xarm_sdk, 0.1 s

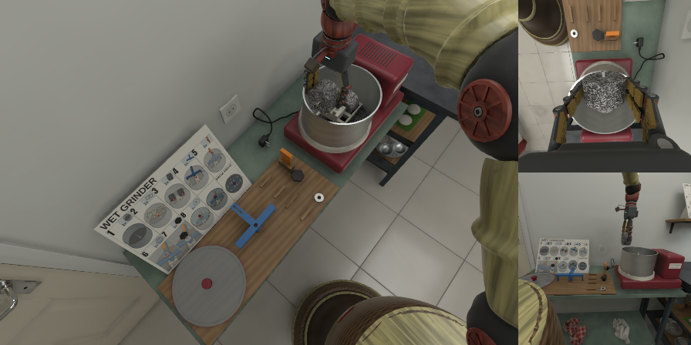R 658 -331 323, 0 1 -100, 99 16 0, 83. Base. Camera 345 84 951, 36 -18 -91, -63 -77 -10
arm.set_servo_cartesian([658.2, -331.5, 322.9, -180.0, -0.3, 99.1])
arm.set_gripper_position(533)
base.move(0.0, 0.0, 0.0)

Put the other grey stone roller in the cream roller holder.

arm.set_servo_cartesian([660.9, -372.1, 296.7, -180.1, 0.1, 99.1])
arm.set_gripper_position(345)
base.move(0.1, 0.1, 0.0)
